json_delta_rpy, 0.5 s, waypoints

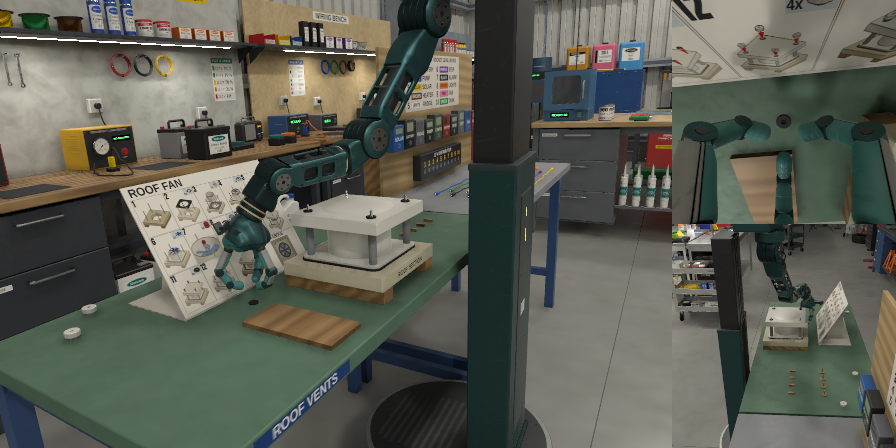R 288 490 838, 0 -1 -100, -62 -79 1, 34, tips 0 -25 137, 22 13 137, -22 13 137. Base. Camera -397 1247 1233, 51 -82 -26, -86 -51 -6

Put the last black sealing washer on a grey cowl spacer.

{"arm": {"position": {"x": 2.1, "y": 0.7, "z": -40.6}, "rotation": {"roll": 0.5, "pitch": -0.4, "yaw": 0.0}, "thumb": {"thumb_x": 0.0, "thumb_y": 0.0, "thumb_z": -0.1}, "index": {"index_x": 0.1, "index_y": -0.1, "index_z": -0.1}, "middle": {"middle_x": 0.8, "middle_y": -0.3, "middle_z": -0.4}}, "base": {"forward": -0.1, "left": 0.0, "turn_left": 0.0}}
